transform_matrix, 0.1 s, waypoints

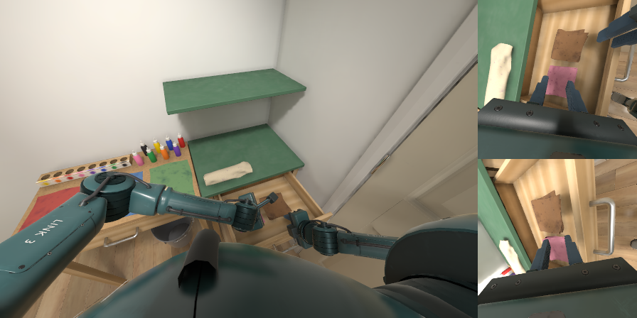R 339 -255 818, 60 6 -80, -79 -14 -60, 29. L 391 -129 873, 48 -33 -81, -88 -16 -46, 35. Base. Head -10 45. Camera 109 -14 1437, 70 -12 -71, -17 -98 0
right matrix: 0.148 -0.790 0.595 0.339 -0.988 -0.141 0.057 -0.255 0.039 -0.597 -0.802 0.818; gripper: 0.029
left matrix: -0.026 -0.876 0.482 0.391 -0.929 -0.157 -0.335 -0.129 0.369 -0.457 -0.810 0.873; gripper: 0.035
base: 0.000 0.000 0.000
head: -0.175 0.787

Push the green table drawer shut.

right matrix: 0.153 -0.731 0.666 0.303 -0.988 -0.136 0.077 -0.249 0.034 -0.669 -0.742 0.811; gripper: 0.032
left matrix: -0.024 -0.874 0.486 0.387 -0.931 -0.157 -0.329 -0.094 0.364 -0.461 -0.810 0.881
head: -0.177 0.769
